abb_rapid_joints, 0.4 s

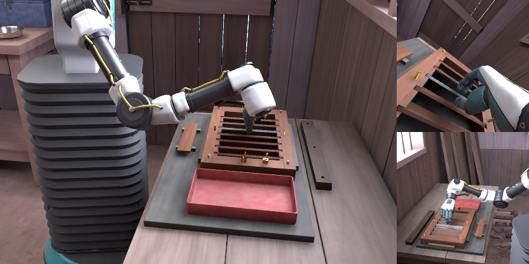R joints 31 35 86 88 -95 -65, 505 -281 73, 7 31 -95, 21 93 31, 15, tips 15 32 124, 24 62 125, 7 62 125, -10 40 66, -21 39 60. Torso joints 295. Base. Camera 247 -1334 603, 9 88 -46, 100 -9 1
MoveAbsJ [30.9,35.3,86.4,88.5,-95.2,-64.8], vmax, fine, tool0;
g_MoveTo 14.9;
Set_thumb [15.1,31.8,123.9];
Set_index [23.6,61.6,125.2];
Set_middle [6.5,61.8,125.4];
Set_ring [-9.8,40.3,66.1];
Set_little [-21.5,39.1,59.9];
Set_torso [294.8];
Set_base [0.0,0.0,0.0];

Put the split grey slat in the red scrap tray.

MoveAbsJ [30.3,33.0,85.8,86.1,-94.7,-65.8], vmax, fine, tool0;
g_MoveTo 15.1;
Set_thumb [15.1,31.6,124.0];
Set_index [23.6,61.8,125.2];
Set_middle [6.5,61.4,124.9];
Set_ring [-9.9,40.5,65.8];
Set_little [-21.3,39.1,60.0];
Set_base [0.0,0.1,0.0];
